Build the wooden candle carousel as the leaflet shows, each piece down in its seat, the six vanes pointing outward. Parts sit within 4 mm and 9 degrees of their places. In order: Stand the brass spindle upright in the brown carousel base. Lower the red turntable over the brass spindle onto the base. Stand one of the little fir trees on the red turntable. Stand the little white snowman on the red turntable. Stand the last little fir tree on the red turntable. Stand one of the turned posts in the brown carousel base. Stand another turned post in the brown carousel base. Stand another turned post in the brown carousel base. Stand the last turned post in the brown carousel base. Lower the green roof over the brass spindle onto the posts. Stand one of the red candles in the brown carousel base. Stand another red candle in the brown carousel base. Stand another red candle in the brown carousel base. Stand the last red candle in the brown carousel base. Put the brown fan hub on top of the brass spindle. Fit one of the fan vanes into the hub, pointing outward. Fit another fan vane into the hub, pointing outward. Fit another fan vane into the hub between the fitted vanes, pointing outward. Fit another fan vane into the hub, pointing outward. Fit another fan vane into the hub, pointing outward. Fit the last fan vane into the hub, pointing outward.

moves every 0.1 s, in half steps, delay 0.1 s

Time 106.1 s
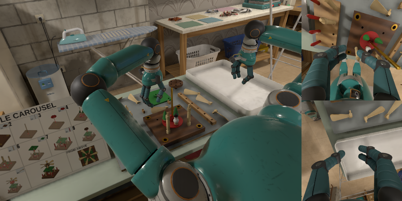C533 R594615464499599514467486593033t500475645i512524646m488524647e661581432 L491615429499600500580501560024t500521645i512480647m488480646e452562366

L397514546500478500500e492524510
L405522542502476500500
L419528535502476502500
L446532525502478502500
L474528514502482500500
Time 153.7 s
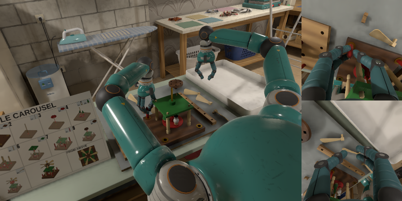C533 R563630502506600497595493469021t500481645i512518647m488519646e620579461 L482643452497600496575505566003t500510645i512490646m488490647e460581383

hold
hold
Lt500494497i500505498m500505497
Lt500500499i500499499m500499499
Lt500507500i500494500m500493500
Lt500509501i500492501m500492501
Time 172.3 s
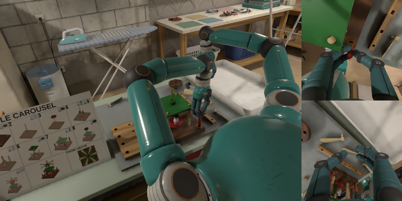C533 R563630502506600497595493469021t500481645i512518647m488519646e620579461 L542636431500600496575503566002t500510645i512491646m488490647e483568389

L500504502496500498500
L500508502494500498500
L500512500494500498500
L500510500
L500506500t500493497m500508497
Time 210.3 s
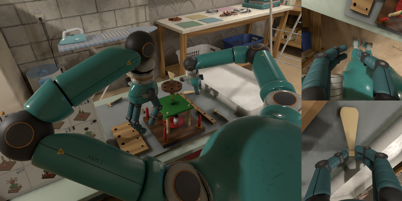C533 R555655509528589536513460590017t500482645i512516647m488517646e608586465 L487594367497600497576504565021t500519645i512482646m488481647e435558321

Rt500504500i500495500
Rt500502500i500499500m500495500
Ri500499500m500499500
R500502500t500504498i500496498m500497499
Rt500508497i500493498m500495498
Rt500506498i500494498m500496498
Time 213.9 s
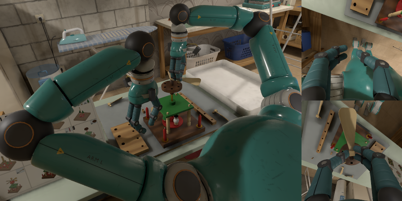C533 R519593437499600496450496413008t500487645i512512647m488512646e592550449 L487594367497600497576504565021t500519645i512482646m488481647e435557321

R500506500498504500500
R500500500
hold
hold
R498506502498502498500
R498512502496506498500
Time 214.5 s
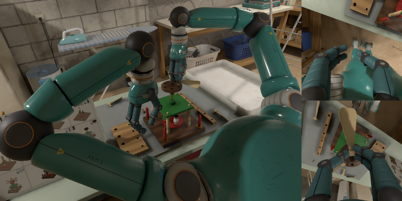C533 R519595437499600495445495417008t500487645i512512647m488512646e593550449 L487594367497600497576504565021t500519645i512482646m488481647e435557321

R500512502498506498500
R500510500
R500510500
R500508500
R500504500
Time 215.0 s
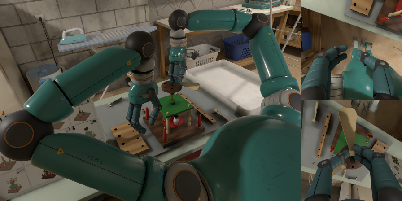C533 R519598437500600494442495419008t500487645i512512647m488512646e592551450 L487594367497600497576504565021t500519645i512482646m488481647e435557321

R500502500
hold
hold
R500508500
R500514500
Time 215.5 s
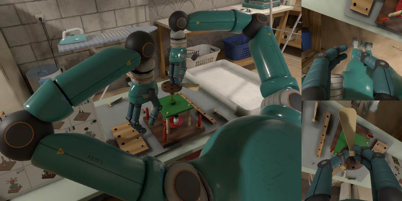C533 R519599437500600494442495419008t500487645i512512647m488512646e592552450 L487594367497600497576504565021t500519645i512482646m488481647e435557321

R502510500
hold
R500500500
hold
hold
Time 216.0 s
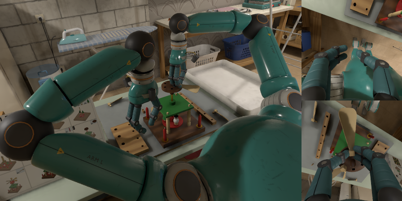C533 R519601437500600494442495419008t500487645i512512647m488512646e593552451 L487594367497600497576504565021t500519645i512482646m488481647e435557321

Rt500505498i500496498m500496498
Rt500501500i500499500m500499500
Rt500499500i500501500m500501500
Rt500497500i500502500m500503500
Rt500496500i500504500m500504500
hold
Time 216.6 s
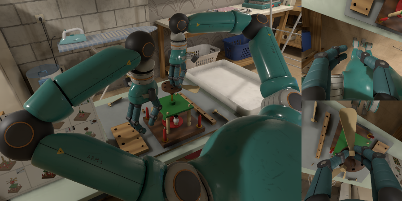C533 R519601437500600494442495419011t500485646i512513647m488513647e593552451 L487594367497600497576504565021t500519645i512482646m488481647e435557321

Ri500503500
hold
Rm500501500
hold
hold
R500480500
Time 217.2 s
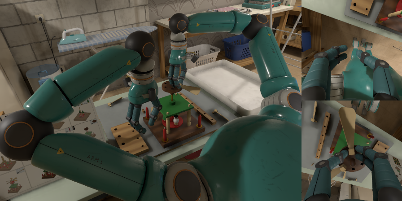C533 R519601437500600494442495419018t500482646i512517647m488517647e593552451 L487594367497600497576504565021t500519645i512482646m488481647e435557321

R500460502502498502500
R500452500504492504500
R502456500510484508500e504496498
R502466498518472514500e514504504
R502476498524464520500e524504504
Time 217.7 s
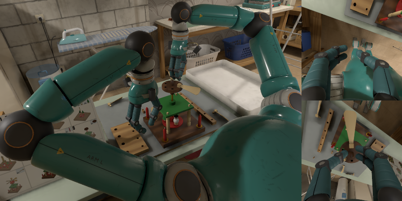C533 R519591437497600498448496415018t500482646i512517647m488517647e593550449 L487594367497600497576504565021t500519645i512482646m488481647e435557321

R502482498522468516500e522508506
R502486498516476510500e510512508
R500492500508488506500e504510508
hold
R500500500
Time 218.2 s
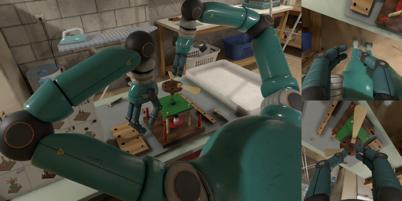C533 R519587437483598511470506405018t500482646i512517647m488517647e597553451 L487594367497600497576504565021t500519645i512482646m488481647e435557321

hold
hold
B500501495
B499503487
B498505477
B498506468
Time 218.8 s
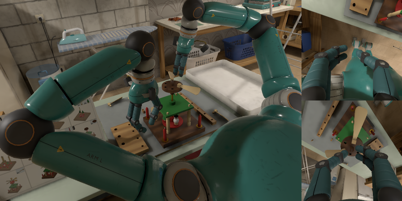C533 R520587438483598511468506405018t500482646i512517647m488517647e599553450 L487594368497600497577504564021t500519645i512482646m488481647e435557323

B497508460
B497510452
B496511444
B496512437
B496514432
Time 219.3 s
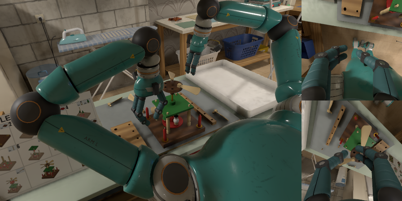C533 R535587440485598514453506412018t500482646i512517647m488517647e614553439 L491594376497600498586504550021t500519645i512482646m488481647e432557340

B496515427
B495515424
B495516422
B495516420
B496516419
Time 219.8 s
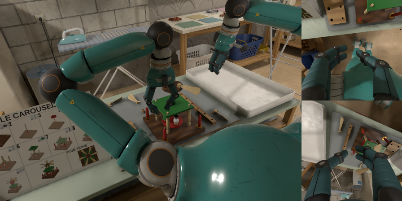C533 R560587437490598518431505428018t500482646i512517647m488517647e636553415 L500594388496600499597504524021t500519645i512482646m488481647e434557370

B496516420
R500500502500500498500 B495516422
R500500500 B495515426
B496514430
B496513435
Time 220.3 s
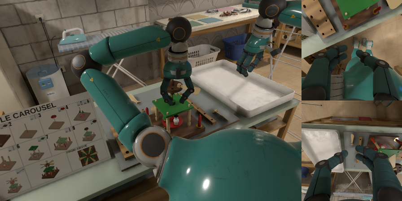C533 R585587427496598520412506452018t500482646i512517647m488517647e651553383 L513594398496600500600504494021t500519645i512482646m488481647e444557400

B496512441
B497511448
B497509456
B497507464
B498505473
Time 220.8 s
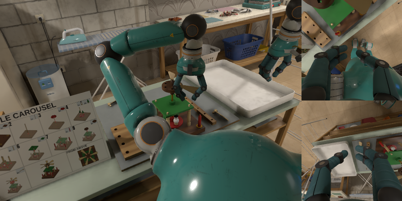C533 R600587416500598520404506472018t500482646i512517647m488517647e656553358 L524594403496600501596504473021t500519645i512482646m488481647e457557420

B499503482
B500502491
hold
hold
hold
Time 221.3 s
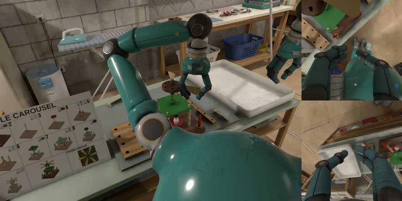C533 R605587412502598520403506478018t500482646i512517647m488517647e656553351 L527594404496600501594504467021t500519645i512482646m488481647e462557425

hold
R498506504498484496500t500495500i500505500m500505500 L490494478504500494500
R494514510498464492500t500494500i500506500m500506500 L477488454508500486500
R488524518496446490500 L467482437512500480500e468506487
R486532524496432488500 L465480429514500476500e474510490
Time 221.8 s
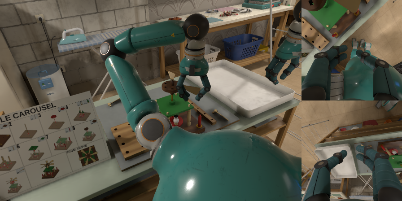C533 R604588413502598519407509465024t500479646i512520647m488520647e656554353 L525593399501600505595500467021t500519645i512482646m488481647e458557422

R482540530494424486500 L471486440510500480500e482506492
R481544534494420486500 L479490456506502488500e492502496
R479546538494418488500 L490494478502502494500e498500500
R479550542496418488500 L498498494500500498500
R475554542496418488500
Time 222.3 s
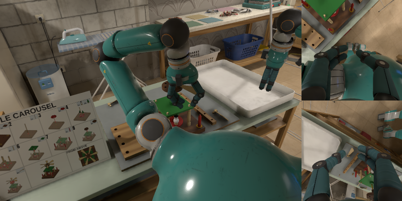C533 R599599421501599514454513412030t500476646i512523647m488523647e652560364 L519589386517598514593489466021t500519645i512482646m488481647e454558420

R475556542494418490500
R473556544494418490500
R475558544496418490500
R475560544496418492500e471534540
R475558544496418494500
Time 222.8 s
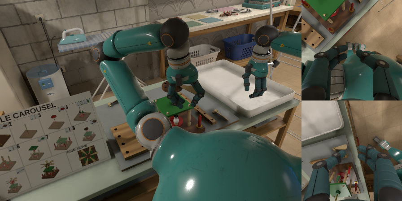C533 R592615433501600510530509405030t500476646i512523647m488523647e645571378 L519589386517598514594489466021t500519645i512482646m488481647e454558421

R475558542496418494500
R477558538496418494500
R481556534496416494500
R483552532496416496500
R484550528496418498500
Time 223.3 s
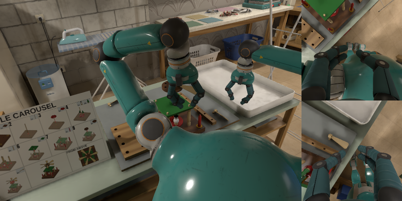C533 R585630444501600505589501454030t500476646i512523647m488523647e637581388 L519589386517598514594489466021t500519645i512482646m488481647e454558421

R486548524496418498500
R490544518496422498500
R492536510496432500500
R496524506498448500500
R500516502500464500500
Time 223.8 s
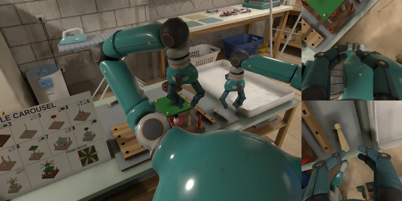C533 R582642449501600501598499519030t500476646i512523647m488523647e630590392 L519589386517598514594489466021t500519645i512482646m488481647e454558421

R500508500500480500500
hold
hold
R498518500
R498536500
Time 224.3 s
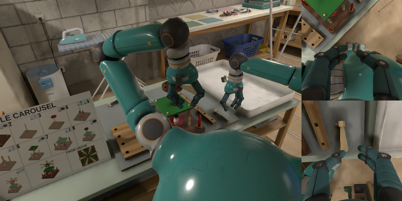C533 R582645449501600500591500541030t500476646i512523647m488523647e630591393 L519589386517598514594489466021t500519645i512482646m488481647e454558421

R498542498
R498534498
R494524492
R488516488
R486512488
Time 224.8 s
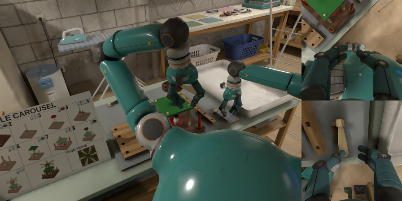C533 R581654449501600500591500541030t500476646i512523647m488523647e631596393 L519589386517598513594489466021t500519645i512482646m488481647e454558421

R486508490
R492488496
R496468502502500500500
R484468516514500506500
R470480530524500510500
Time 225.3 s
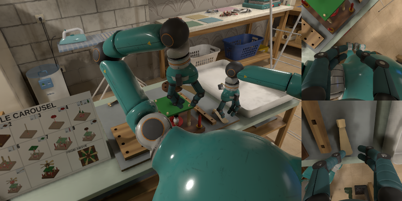C533 R578652447501600501591499541030t500476646i512523647m488523647e630595393 L519589386517598513594489466021t500519645i512482646m488481647e454558421

R469490533524500510500e502494498
R472494526520500510500
R484498514512500506500
hold
hold
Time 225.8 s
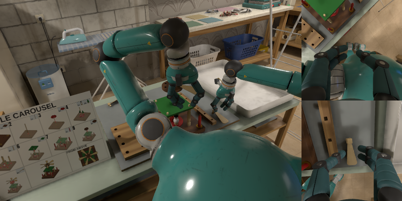C533 R571649454493598518591499541030t500476646i512523647m488523647e631594393 L519589386517598513594489466021t500519645i512482646m488481647e454558421

hold
R498510500500496500500
R496520498500490500500
R496526498498490500500
R496526500
